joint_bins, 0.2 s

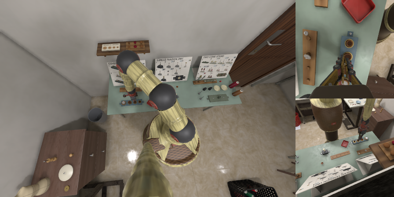R joints -33 49 26 99 -1 3 119, 443 270 69, 3 2 -100, -100 -8 -3, 1. Torso joints 413. Base. Camera 34 187 1128, 35 -6 -93, -17 -99 0

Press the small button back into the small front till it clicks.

128 130 129 127 129 130 148 0 128 128 128 128
